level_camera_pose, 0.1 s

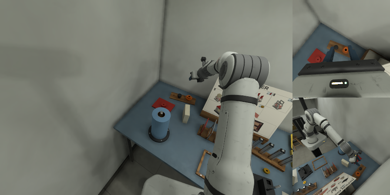R 345 570 756, -4 78 62, 100 0 6, 46. Base. Camera 829, 0 71 70, 100 0 0
R586642439496578562600500506046 B500500500

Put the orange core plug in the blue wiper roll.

R590655445500581559600499502046
